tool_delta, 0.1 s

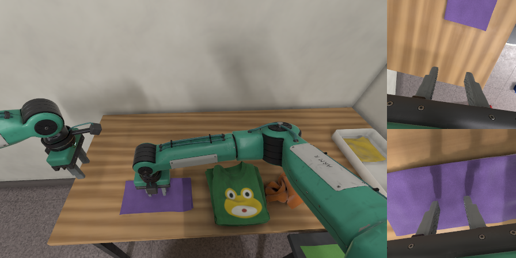R -131 647 304, 1 100 -1, 100 -1 7, 41. L -344 496 312, 1 100 -1, 15 -1 -99, 45. Base. Head -3 46. Camera 1433, 0 72 70, 100 0 0

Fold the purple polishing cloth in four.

R500499509500500500500 L500500500 B500500500
